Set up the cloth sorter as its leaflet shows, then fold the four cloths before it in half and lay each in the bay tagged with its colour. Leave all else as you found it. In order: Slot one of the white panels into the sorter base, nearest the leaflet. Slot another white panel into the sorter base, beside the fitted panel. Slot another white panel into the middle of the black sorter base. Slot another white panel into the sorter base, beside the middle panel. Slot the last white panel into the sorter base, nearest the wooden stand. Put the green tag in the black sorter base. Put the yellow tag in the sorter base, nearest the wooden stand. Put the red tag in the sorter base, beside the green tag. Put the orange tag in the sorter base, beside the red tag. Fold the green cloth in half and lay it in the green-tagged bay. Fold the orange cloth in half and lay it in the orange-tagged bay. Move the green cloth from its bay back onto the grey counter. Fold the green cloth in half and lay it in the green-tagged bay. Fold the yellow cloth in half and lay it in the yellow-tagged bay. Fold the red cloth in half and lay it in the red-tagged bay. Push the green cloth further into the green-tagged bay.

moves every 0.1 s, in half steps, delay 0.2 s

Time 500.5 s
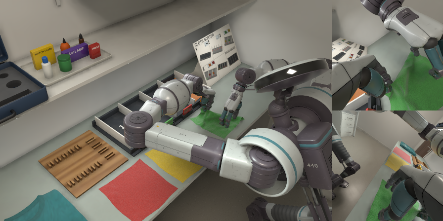C539 R593769565499600499434498425068t521508654i531596657m505596657e718716610 L562768589502600502434503425000t522449653i531434655m506438654e479707477

Ri500492500m500490499
Ri499490499m500490498
Ri499490499m501490498
Ri499490498m501490498
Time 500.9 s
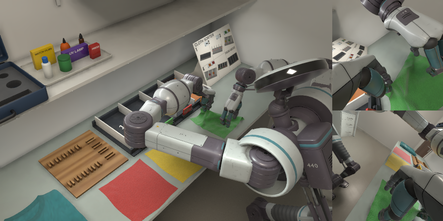C539 R593769565499600499434498425058t521508654i531587658m505586658e718716610 L562768589502600502434503425000t522449653i531434655m506438654e479707477

Ri499490498m501491498
Ri500490498m500492498
hold
R500502500
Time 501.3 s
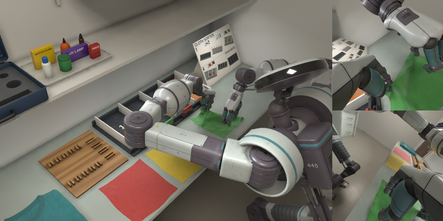C539 R593769565499600499434498425046t521508654i530575656m506574656e718716610 L562768589502600502434503425000t522449653i531434655m506438654e479707477

R500506500
R500510500
R500514500
R502518500
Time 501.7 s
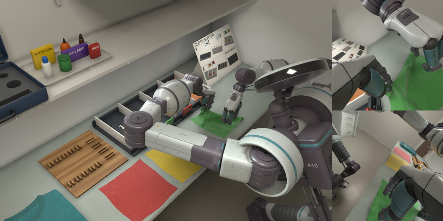C539 R593770565499600499434498425040t521508654i530568655m505569654e718716610 L562768589502600502434503425000t522449653i531434655m506438654e479707477

R502522502
R502522502
R500520502
R500518500
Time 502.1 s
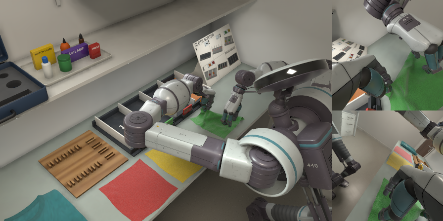C539 R593774565499600499434498425040t521508654i530568655m505569654e718717610 L562768589502600502434503425000t522449653i531434655m506438654e479707477

R500516500
R500512500
R500508502
hold
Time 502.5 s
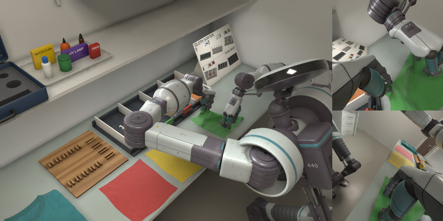C539 R593778565499600498434498425040t521508654i530568655m505569654e719718610 L562768589502600502434503425000t522449653i531434655m506438654e479707477

hold
Rt503520500i499500500
Rt501517501
Rt501520500
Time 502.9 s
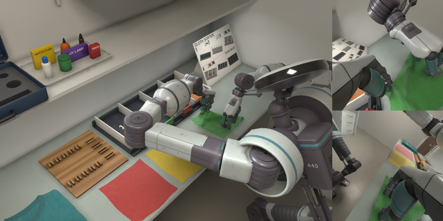C539 R593778565499600499434499425040t521508654i530568655m505569654e718719610 L562768589502600502434503425000t522449653i531434655m506438654e479707477

R500508500t501521499i499500499
Rt499523498
Rt498523498i501500500
Rt497523497
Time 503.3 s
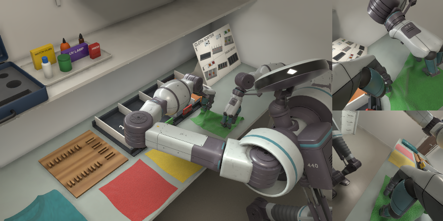C539 R594778566500600500433500425030t522518655i529568654m505569654e718718610 L562768589502600502434503425000t522449653i531434655m506438654e479707477

Rt498522496
Rt499522496
Rt500521495
Rt502519495
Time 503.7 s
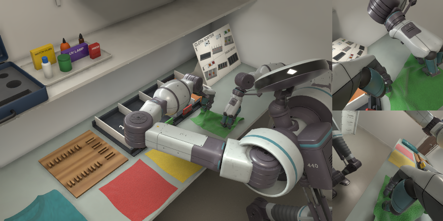C539 R594778566500600500434500425012t519536653i530568654m505569654e718718610 L562768589502600502434503425000t522449653i531434655m506438654e479707477

Rt506513498i499504502
Rt509511498i499506502
Ri499507502
Rt508508498i499507502
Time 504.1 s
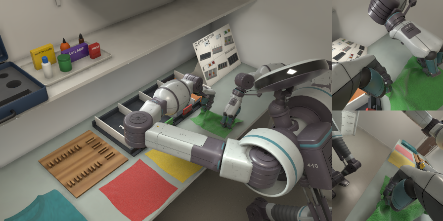C539 R593778565499600499434498425000t519551651i530567654m505569654e719718610 L562768589502600502434503425000t522449653i531434655m506438654e479707477

hold
Ri500505501
Ri501503501
Ri501502500
Rt503501500i500499500
Rt499493502i500495500m501496500
Ri500494500m500495500
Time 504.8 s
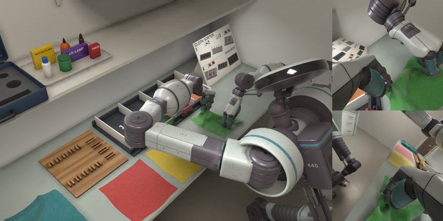C539 R593778566499600499434498425000t522552651i530570655m505570655e719718610 L562768589502600502434503425000t522449653i531434655m506438654e479707477

Ri500493500m500495500
Ri500494499m500494500
Rt501504499i500495498m500498499
Rt502514495i499489495m501495497
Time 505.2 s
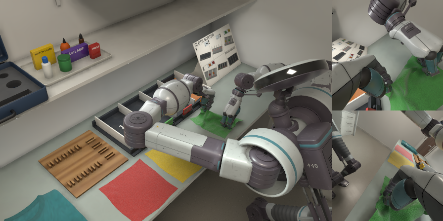C539 R593778565499600498434498425000t521547653i530565655m505565655e719719610 L562768589502600502434503425000t522449653i531434655m506438654e479707476

Rt503524492i499483493m501492496
Rt503525491i499481492m501492496
hold
Rt503524491
